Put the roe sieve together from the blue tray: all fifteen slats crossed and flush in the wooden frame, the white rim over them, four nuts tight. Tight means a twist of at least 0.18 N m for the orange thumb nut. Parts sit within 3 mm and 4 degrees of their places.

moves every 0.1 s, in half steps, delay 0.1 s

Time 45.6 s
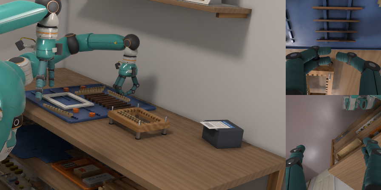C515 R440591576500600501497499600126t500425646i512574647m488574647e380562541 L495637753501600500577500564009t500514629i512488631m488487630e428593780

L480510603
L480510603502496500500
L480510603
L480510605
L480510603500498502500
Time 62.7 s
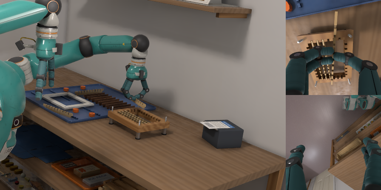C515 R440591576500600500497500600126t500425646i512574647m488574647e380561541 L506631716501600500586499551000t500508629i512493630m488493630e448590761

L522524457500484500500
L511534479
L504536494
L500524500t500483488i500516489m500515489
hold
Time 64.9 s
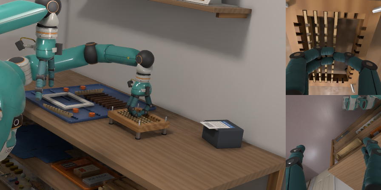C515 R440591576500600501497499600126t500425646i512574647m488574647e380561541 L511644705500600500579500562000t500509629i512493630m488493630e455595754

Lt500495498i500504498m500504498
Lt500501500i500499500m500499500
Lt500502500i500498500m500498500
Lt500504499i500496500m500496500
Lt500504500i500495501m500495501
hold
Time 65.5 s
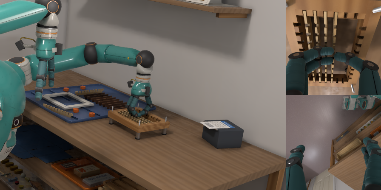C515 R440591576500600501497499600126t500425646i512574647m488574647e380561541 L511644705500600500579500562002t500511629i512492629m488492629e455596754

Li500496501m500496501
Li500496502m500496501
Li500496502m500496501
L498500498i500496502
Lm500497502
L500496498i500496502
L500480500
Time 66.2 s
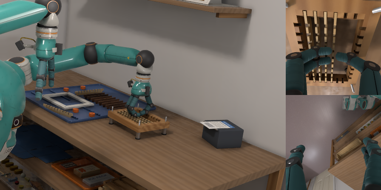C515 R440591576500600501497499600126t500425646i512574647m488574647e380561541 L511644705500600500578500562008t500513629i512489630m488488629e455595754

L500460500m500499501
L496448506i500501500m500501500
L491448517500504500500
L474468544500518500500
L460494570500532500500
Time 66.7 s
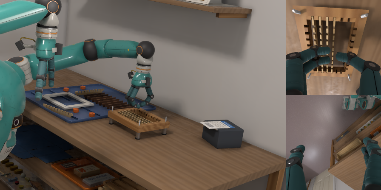C515 R440591576500600501497499600126t500425646i512574647m488574647e380561541 L510634707501600500579500561009t500513629i512487631m488487631e453591754

L451506587500536500500
L447508591500536500500e434502576
L445508593500536502500
L447508591500534502500
L447510593500540502500
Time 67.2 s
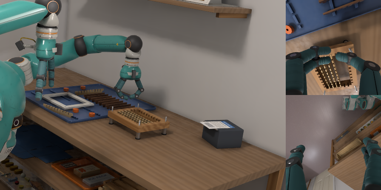C515 R440591576500600501497499600126t500425646i512574647m488574647e380562541 L497634729501600500595499533009t500513629i512487631m488487631e438592773

L447510593500546500500
L445510593500544500500
L445508593500540502500
L447508593500540502500
L447508593500540500500
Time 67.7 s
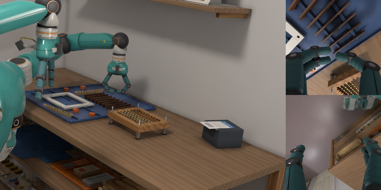C515 R440591576500600501497499600126t500425646i512574647m488574647e380562541 L482637755500600499600500494009t500513629i512487631m488487631e416594787

L447508593502540500500
L447508591502540500500
L447508591500540502500
L445508593500540502500
L445510595502540500500
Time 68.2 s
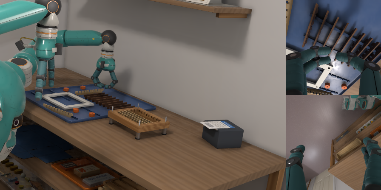C515 R440591576500600501497499600126t500425646i512574647m488574647e380562541 L468639781500600499591500458009t500513629i512487631m488487631e395594792

L447510593502540500500e446504503
L449508589500538500500
L456508577500534500500
L465516558502524502500
L482520533502514500500
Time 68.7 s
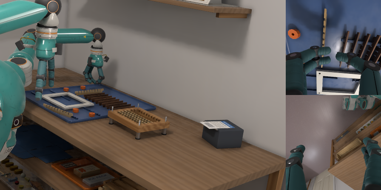C515 R440591576500600501497499600126t500425646i512574647m488574647e380561541 L454642805500600499570500429009t500513629i512487631m488487631e381594793

L493514514500508500500
hold
hold
hold
L502512500502498500500
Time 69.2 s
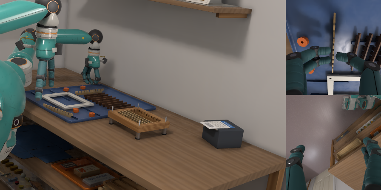C515 R440591576500600501497499600126t500425646i512574647m488574647e380561541 L451645809500600500565500424009t500513629i512487631m488487631e379594793

L502526502500496500500
L502532504500496500500
L502530504
L500526500
L500520500
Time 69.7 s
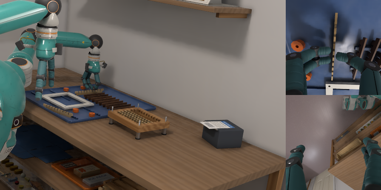C515 R440591576500600501497499600126t500425646i512574647m488574647e380561541 L452651810500600500567500425009t500513629i512487631m488487631e379594793

L500512500
hold
hold
Lt500496500i500505500m500504500
Lm500505500
Lt500496501i500505500m500505500
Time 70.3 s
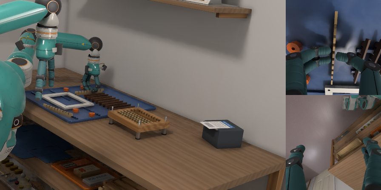C515 R440591576500600501497499600126t500425646i512574647m488574647e380561541 L452654810500600500566500425007t500513629i512488631m488488631e379594793

Lt500496501i500506500m500505500
Lt500498498i500503498m500503498
Lt500491492i500508494m500508494
Lt500485487i500513490m500513491
Lt500483486i500514490m500514490
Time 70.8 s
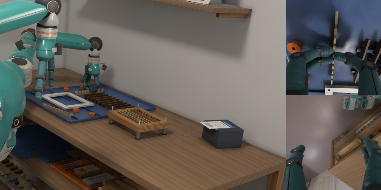C515 R440591576500600501497499600126t500425646i512574647m488574647e380561541 L452653810500600500567500425000t500509629i512493631m488493630e379594793

Lt500483487i500515491m500515491
hold
hold
L500480500
L502460498
L506450492500496500500
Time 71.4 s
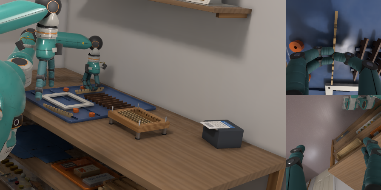C515 R440591576500600501497499600126t500425646i512574647m488574647e380561541 L452651810500600500567500425000t500509629i512493630m488493630e379594793

L513452479500492500500
L529464454500482500500
L544478431500470500500
L551484419500464500500
L553484413500462500500
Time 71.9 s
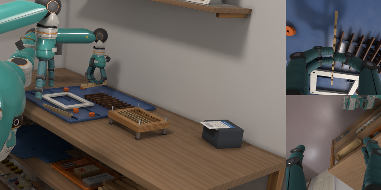C515 R440591576500600500497499600126t500425646i512574647m488574647e380561541 L459641798500600500579500438000t500509629i512493630m488493630e384593793

L553484411500462500500
L555484411498462500500
L555484411498462500500
L555484413500462500500
L555484411500462500500e575496480
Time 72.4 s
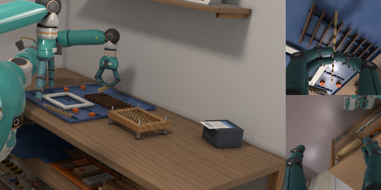C515 R440591576500600500497500600126t500425646i512574647m488574647e380561541 L474636774500600500595500470000t500509629i512493630m488493630e401594792

L553484413500460500500
L555484411500460498500
L555490411498460500500
L555492411498460500500
L555494411500462498500
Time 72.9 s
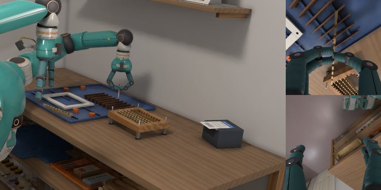C515 R440591576500600500497500600126t500425646i512574647m488574647e380561541 L489632749499600500600501507000t500509629i512493630m488493630e423593784

L553496411500464498500e571490446
L553498411500464500500e569490440
L555500411500464500500e566490434
L555502411500462498500e564494430
L553500415500462498500
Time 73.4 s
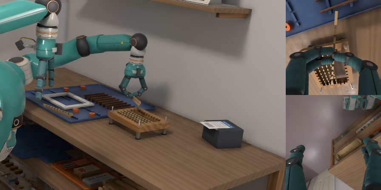C515 R440591576500600500497500600126t500425646i512574647m488574647e380561541 L504632725499600500591501540000t500509629i512493630m488493630e443591768

L548502421500466500500
L536512438500474500500
L526524458500482498500
L513534481
L504536496
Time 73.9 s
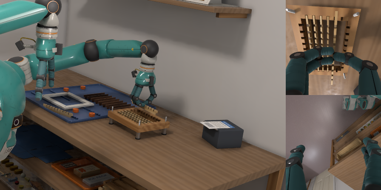C515 R440591576500600500497500600126t500425646i512574647m488574647e380561541 L514635708500600500578500562000t500509629i512493630m488493630e455592751

L500524500
hold
hold
hold
L498504502502500504500
L498510502504500506500
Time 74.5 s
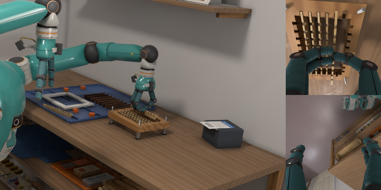C515 R440591576500600501497499600126t500425646i512574647m488574647e380561541 L514639708500600500579500562000t500509629i512493630m488493630e455594752

L498514500504500504500
L500516500502500502500
L500514502
L500512502
L502506498
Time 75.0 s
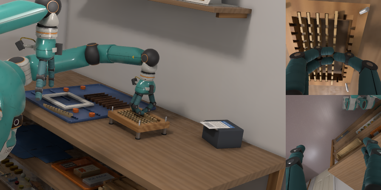C515 R440591576500600501497499600126t500425646i512574647m488574647e380561541 L514643708497600502579501562000t500509629i512493630m488493630e456596751

L502502496
L502504498496500498500
L500508500494500494500
hold
hold
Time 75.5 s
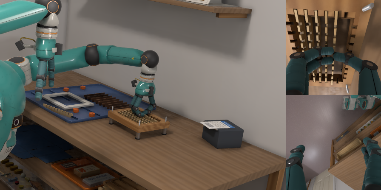C515 R440591576500600501497499600126t500425646i512574647m488574647e380561541 L514644707499600500578501562000t500509629i512493630m488493630e456597752

hold
Lt500487490i500512493m500511493
Lt500495497i500504498m500504498
Lt500501500i500499500m500499500
Lt500502500i500498500m500498500
Lt500503500i500496500m500496500
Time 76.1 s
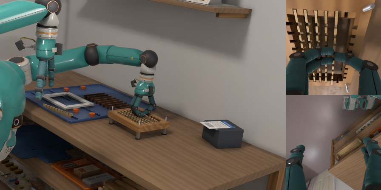C515 R440591576500600501497499600126t500425646i512574647m488574647e380561541 L514644707500600499578501562000t500510629i512493630m488493630e456597753

Lt500503499
Li500496501m500496501
Lt500501500
Li500496501m500496501
Li500496502
L500502500t500499500m500496502
L500500500
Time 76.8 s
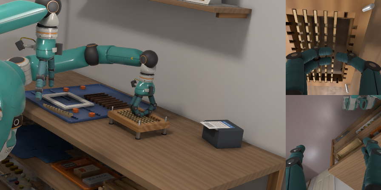C515 R440591576500600501497499600126t500425646i512574647m488574647e380561541 L514644708500600499578501562007t500513629i512490629m488489629e456597753

L498496500i500497502
L498480498i500497502
L500460498
L500442498i500500499m500501500
L500432500t500501501i500501499
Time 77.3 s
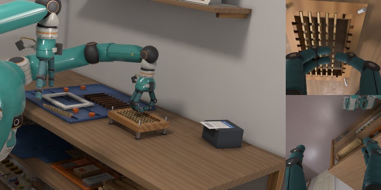C515 R440591576500600501497499600126t500425646i512574647m488574647e380561541 L514638708500600499579501562009t500513629i512486632m488486631e456595752

L500438500
L500454500
L500476500
hold
L502500500
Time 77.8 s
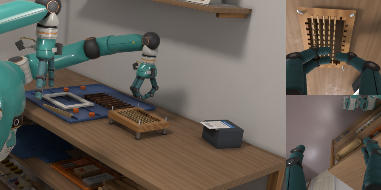C515 R440591576500600501497499600126t500425646i512574647m488574647e380561541 L514626708499600499579501562009t500513629i512487631m488488631e455589749

hold
L500500500
B499497501
B498491503
B497484506
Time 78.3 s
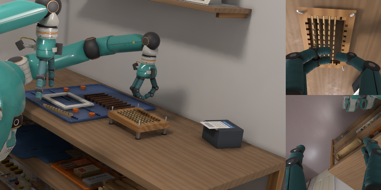C515 R440591576500600500496500600126t500425646i512574647m488574647e380561541 L514626707499600499578501562009t500513629i512487631m488488631e455589748

B497478508
B496473509
B495469510
B494467511
B494466511
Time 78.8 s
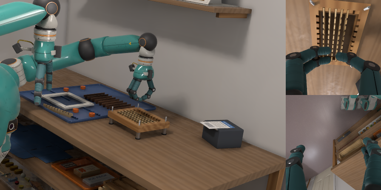C515 R441591564500600500493500600126t500425646i512574647m488574647e382561529 L511626698500600499576501565009t500513629i512487631m488488631e451589738

B495467511
B495468511
B495471510
B496475509
B497480507
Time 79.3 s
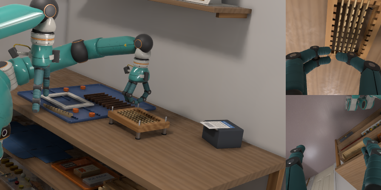C515 R443591549500600501489499599126t500425646i512574647m488574647e386561512 L507626686500600500574501568009t500513629i512487631m488488631e445589724

B498486505
B499492502
hold
hold
hold
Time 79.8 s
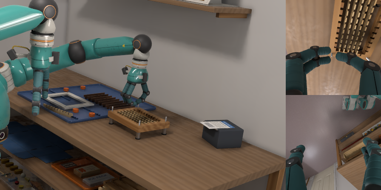C515 R443591545500600501488499599126t500425646i512574647m488574647e387561505 L506626683500600500573501568009t500513629i512487631m488488631e444589718

hold
hold
L478504509500498500500
L457508523500496500500
L434512536500496500500
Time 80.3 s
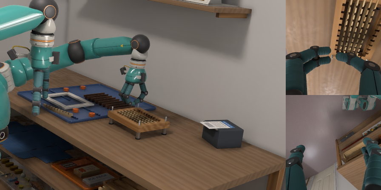C515 R444591545500600501488499599126t500425646i512574647m488574647e387561505 L503627684500600500572500569009t500513629i512487631m488488631e442589720

L416516545500494500500
L409518549500492500500
L405518550500492502500
L403520550500492502500
L405520550498492502500
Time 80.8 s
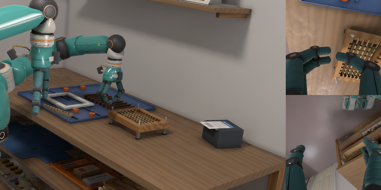C515 R443591545500600501488499599126t500425646i512574647m488574647e387561505 L480631697501600500568499574009t500513629i512487631m488488631e425591740

L405518550498494502500
L405518550500494502500
L407518547500492502500
L405518550500492502500
L405518550500492502500
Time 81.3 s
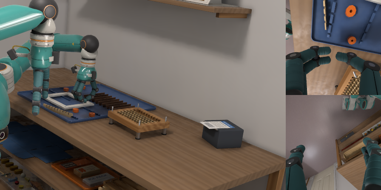C515 R443591545500600501488499599126t500425646i512574647m488574647e387561505 L453637710500600500562500578009t500513629i512487631m488488631e398593754

L407518549500492502500
L412516545500494500500e384506501
L420516541500494500500e395512494
L444520529
L465524518500498502500
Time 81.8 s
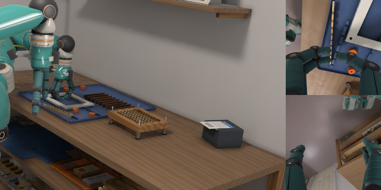C515 R443591545500600501488499599126t500425646i512574647m488574647e387561505 L430642722501600500557500582009t500513629i512487631m488488631e366594756

L484516509
hold
hold
L498514498
L494526498500502500500
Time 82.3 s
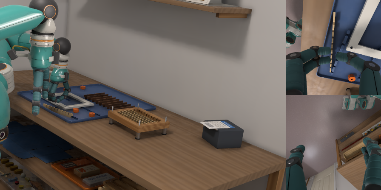C515 R443591545500600501488499599126t500425646i512574647m488574647e387561505 L427645724500600500557500582009t500513629i512487631m488488631e359595755

L492530498
L494528498500502500500
L496526498
L500522500
L500512500
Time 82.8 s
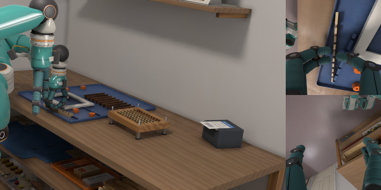C515 R443591545500600501488499599126t500425646i512574647m488574647e387561505 L425652723500600500558500582009t500513629i512487631m488488631e357595754

L500504500
hold
Lt500495500i500505500m500505500
hold
Li500505500m500505500
Lt500501500i500505500
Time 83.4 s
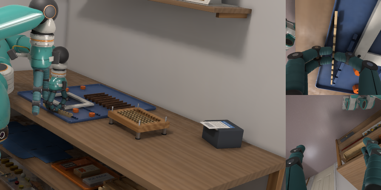C515 R443591545500600501488499599126t500425646i512574647m488574647e387561505 L425653724500600500558500582002t500510630i512491631m488491631e357594754

Lt500498498i500503498m500503498
Lt500490492i500508494m500509494
Lt500483487i500512491m500513491
Lt500482486i500513491m500514490
Lt500482487m500514491
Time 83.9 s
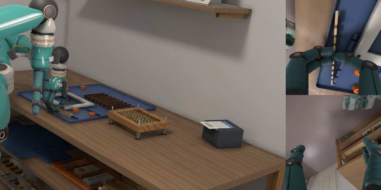C515 R443591545500600501488499599126t500425646i512574647m488574647e387561505 L425653724500600500558500582000t500509628i512493630m488493630e357594754

hold
Li500514491
Lm500515491
hold
L500488500
L500468500
L506454500
L516450497500502500500
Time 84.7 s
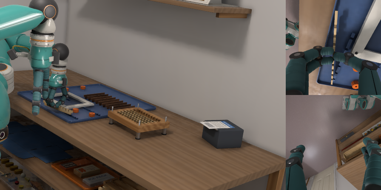C515 R443591545500600501488499599126t500425646i512574647m488574647e387561505 L425649724500600500558500582000t500509629i512493630m488493630e357594754

L538452494500504500500
L566462490500506500500
L587468485500508500500
L597470482500508500500
L601472484500508500500
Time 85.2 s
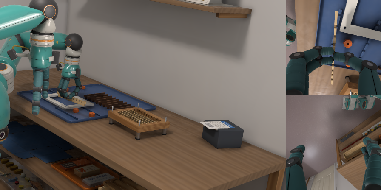C515 R443591545500600500488500599126t500425646i512574647m488574647e387561505 L441637721500600500562500578000t500509629i512493630m488493630e374593757

L603476484500508500500
L603482482500508500500e603496478
L603488482502510498500
L603490482502510498500
L603496482500510498500
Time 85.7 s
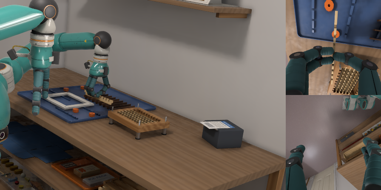C515 R443591545500600500488500599126t500425646i512574647m488574647e387561505 L470632716500600500568500573000t500509629i512493630m488493630e404592752

L603500484500510498500
L605500484502510498500
L605500482502510498500
L605500482502510498500e580494427
L599502484502510498500
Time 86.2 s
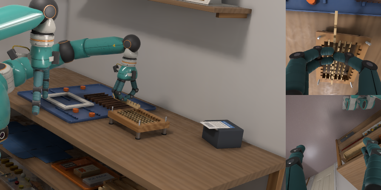C515 R443591545500600500488500599126t500425646i512574647m488574647e387561505 L498632711499600500575501566000t500509629i512493630m488493630e429594738

L589500487500508498500
L568510490500506498500
L542522496
L520524501
L506512502
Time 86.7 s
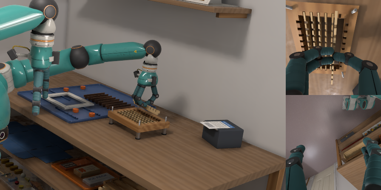C515 R444591545500600500488500599126t500425646i512574647m488574647e387561505 L517635708499600500578501562000t500509629i512493630m488493630e445594719

hold
hold
L502518508504500500500
L503536514506500502500
L503534512
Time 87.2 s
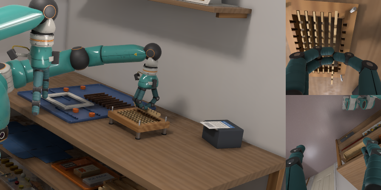C515 R443591545500600501488499599126t500425646i512574647m488574647e387561505 L517638709499600502578499562000t500509629i512493630m488493630e445595719

L502520504
L500514500
L500510500
L502506498
hold
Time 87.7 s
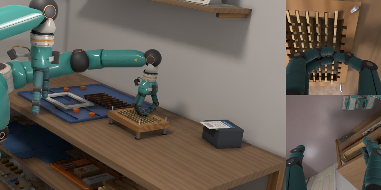C515 R443591545500600501488499599126t500425646i512574647m488574647e387561505 L518643710499600503578499562000t500509629i512493630m488493630e445598720

L500504498498500498500
L500506500494500496500
L500506502496500496500
hold
hold
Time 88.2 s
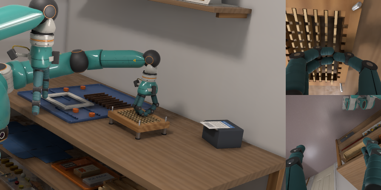C515 R443591545500600501488499599126t500425646i512574647m488574647e387561505 L518644710501600500578499562000t500509629i512493630m488493630e445599722

Lt500487491i500511494m500512493
L500502500t500495497i500504498m500504498
Lt500501500i500499500m500499500
Lt500502500i500498500m500498500
Lt500503500i500496500m500496500
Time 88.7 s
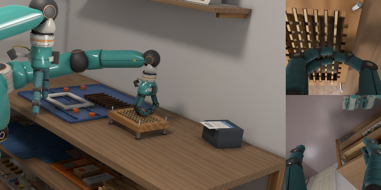C515 R443591545500600501488499599126t500425646i512574647m488574647e387561505 L518644710501600500578499562000t500510629i512492630m488492630e445599722

Lt500503500
Lt500503500i500497500m500497500
Lt500503500
Li500498501m500497501
Lt500502501i500498501
L500500500
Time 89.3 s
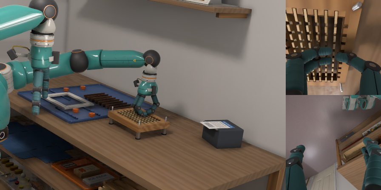C515 R443591545500600501488499599126t500425646i512574647m488574647e387561505 L518644710501600500578499562007t500513628i512489630m488489630e445599722

Li500498501
L500496500i500498501m500498502
L500480500
L500460500t500500501
L500442500t500499500i500501500m500500499
L500434500t500499500i500501500
L500440500
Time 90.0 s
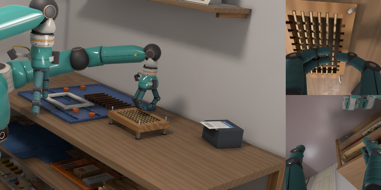C515 R443591545500600500488499599126t500425646i512574647m488574647e387561505 L518636710501600500578499562010t500514629i512487630m488487631e445595720

L500454500
L500476500500500500500
hold
L500500500
hold
B501501501
